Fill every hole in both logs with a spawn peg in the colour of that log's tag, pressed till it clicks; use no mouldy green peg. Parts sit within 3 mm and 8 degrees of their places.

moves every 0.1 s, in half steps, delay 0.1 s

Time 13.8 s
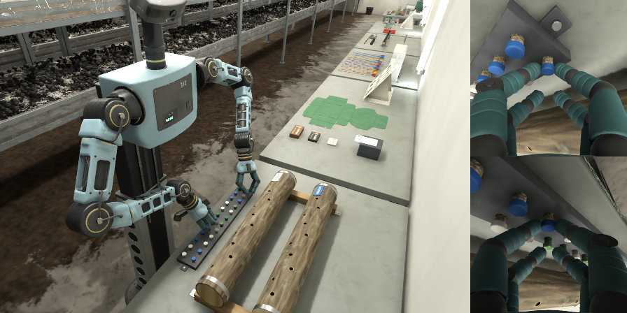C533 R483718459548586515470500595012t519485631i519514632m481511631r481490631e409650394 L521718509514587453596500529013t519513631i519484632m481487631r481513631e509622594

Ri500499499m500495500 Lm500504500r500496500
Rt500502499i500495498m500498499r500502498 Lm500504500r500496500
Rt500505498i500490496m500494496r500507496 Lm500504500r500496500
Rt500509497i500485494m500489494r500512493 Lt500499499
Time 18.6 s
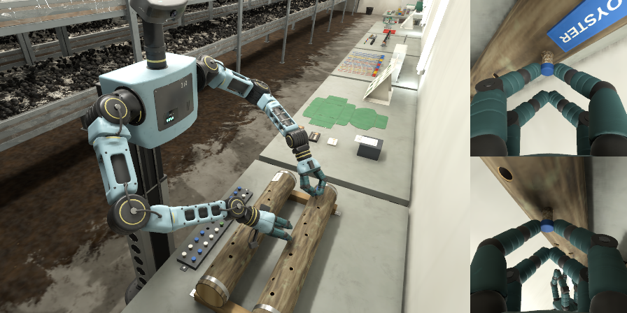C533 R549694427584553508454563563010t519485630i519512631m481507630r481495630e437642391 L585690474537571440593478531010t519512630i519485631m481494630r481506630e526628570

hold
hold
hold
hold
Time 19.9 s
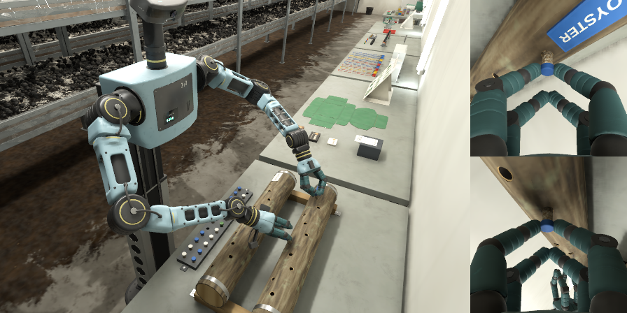C533 R549694427584553508454563563010t519486630i519512631m481507630r481495630e437642391 L585690474537572440593478531010t519511630i519485631m481494630r481506630e526628570

R508512495 L501514497
R506510494 L501512497
hold
hold
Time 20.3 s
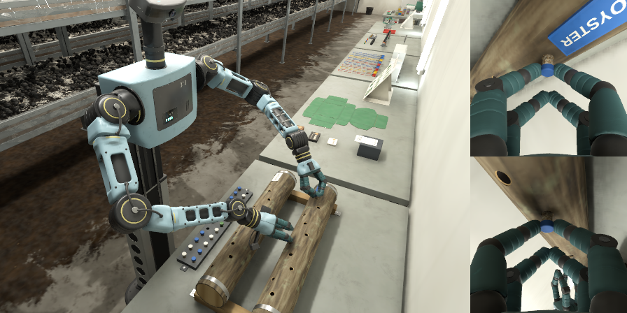C533 R550696427585553508454563563009t518486630i519512631m481506630r481496630e438642392 L585691474537571440593478531009t518511630i519486630m481495630r481505630e526629569

L502508499
hold
hold
Rt500506498i500491496m500492496r500508496 L498500501t500495498i500509496m500508496r500492496
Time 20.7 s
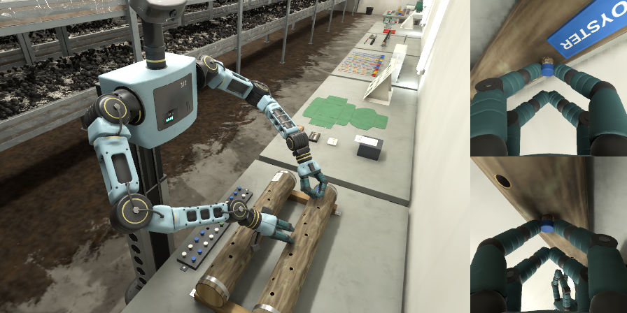C533 R550696426584553508454563563009t518486630i519512631m481506630r481496630e438642392 L585692474537572441593478531009t518511630i519486630m481495630r481505630e526629568

R498496501t500501500i500500499m500501500r500500499 L498498501t499500500i500499500m500501500r500501500
R492490503t500498500i500502500m500502500r500498500 L495488503t500502500i500498500m500498500r500502500
R488480503t500496500i500504500m500504500r500496500 L493478504t500504500i500496500m500496500r500504500
R488472500t500492500i500507500m500510500r500487500 L497470507t501508500i500493500m500488500r500511500
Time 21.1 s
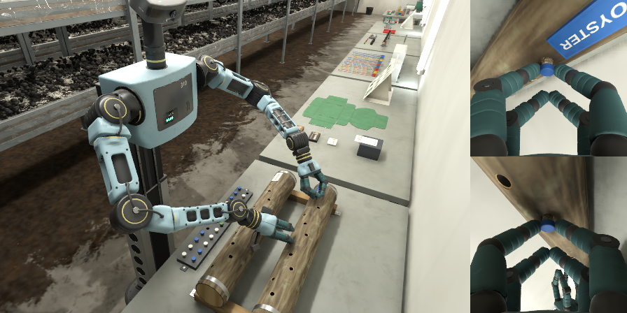C533 R550696426584553508454563563013t518485631i519514631m481508631r481494630e438642391 L585692474537572441593478531013t518513631i519484631m481493630r481508630e526629569

R492468495t500494500m500510500r500487500 L504470510t500506500i500492500m500488500
R501472490t500499501m500508501 L512478509i500497500r500509500
R507480484 L520488506i500502500
R512494485 L519502505m500498501r500503501
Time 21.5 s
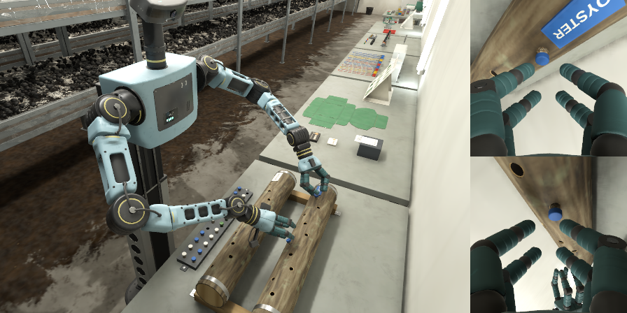C533 R549691426584553508454563563025t518478631i519520631m481518631r481482631e437640389 L586687475537572441593478531027t518520631i519477631m481482630r481517630e526627571

R511506488m500502500 L513512502
R512514493m500501500 L506520499
R513518490 L505524497
R519522488i500500501 L507530496i500499501
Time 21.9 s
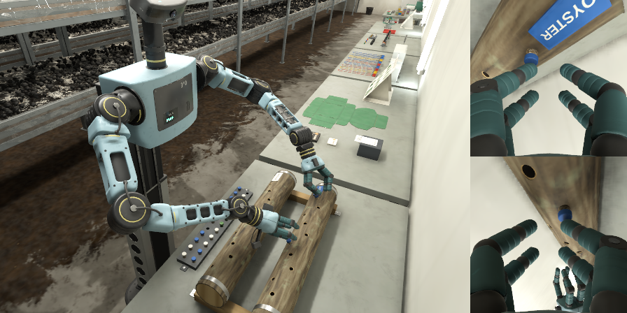C533 R551691424584553509454563563024t518480632i519521631m481520631r481480631e438639389 L589688476537571440593478531023t518520631i519480630m481480631r481520631e527627569

R522524486i500500501 L511536495
R520522487 L511534495
L512532497i500495504
Li500493504
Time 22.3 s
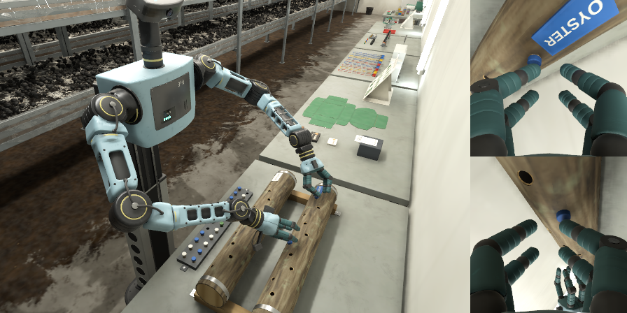C533 R552692424584553509454562563023t518480632i519519630m481520631r481480631e440639390 L588690476537571440593478531020t518520631i519484629m481480631r481521631e527628567

Li500492504
Ri500503503 Li500491504
hold
R501502497500502500500 L498504504i500490505
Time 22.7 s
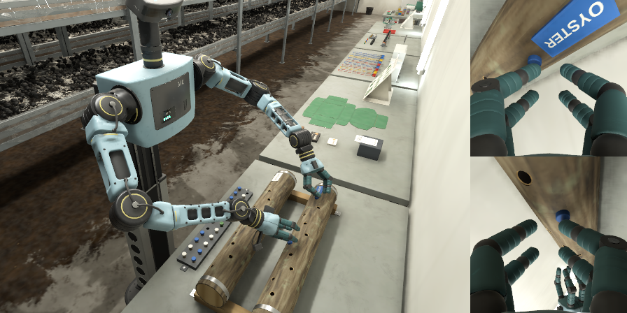C533 R552692424584553509454562563022t518480632i519519630m481520631r481480631e441639390 L588690476537571440593478531020t518520631i519484629m481480631r481521631e527629567

R475480513502504503500i500504503 L473474514504500502500i500489505
R442460529507506507500 L441450530503500505500i500488504
R410442544513510513500i500503501 L409434543504500507500
R385438550516514518500i500500499 L382436557504500507500i500502499
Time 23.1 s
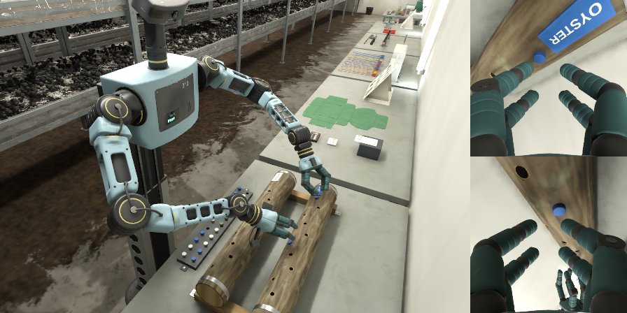C533 R548690426582556508453559566025t518480632i519522633m481520631r481480631e437639388 L585687478535573441593480531029t518520631i519474634m481480631r481521631e526626572

R376444551517516520500i500499499 L369450562505500508500i500506498
R380460546518516522500 L371470561505500511500i500506498
R384478541519516523500i500499499 L376488558506500513500
R385494538520516525500 L378502557507502515500i500502499
